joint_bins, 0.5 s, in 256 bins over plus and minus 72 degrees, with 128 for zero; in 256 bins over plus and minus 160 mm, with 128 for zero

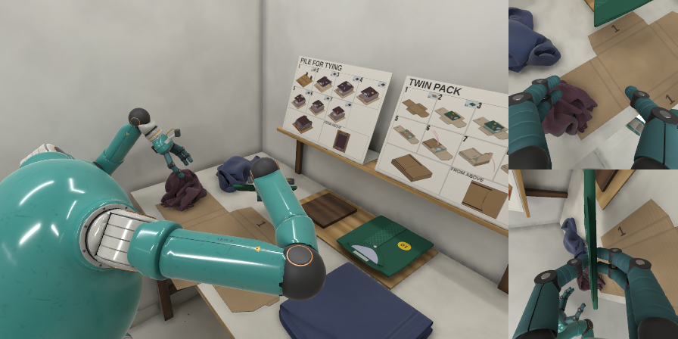R joints 67 82 -37 125 -103 49 22, 526 -160 224, 56 53 -64, -47 -43 -77, 4, tips 0 -12 144, 12 10 143, -12 9 143. L joints 50 47 2 128 -109 104 -83, 466 187 194, 39 -43 -81, -74 -67 0, 95, tips 0 57 146, 12 -56 147, -12 -55 147. Torso joints 439. Base. Camera -138 -763 757, 63 62 -47, 69 -72 -1

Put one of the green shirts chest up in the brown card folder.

108 135 137 129 173 114 64 0 128 128 128 128 128 128 128 128 129 128 128 128 128 128 128 128 193 128 128 128 128 128 128 128 128 128 128 128 128 128
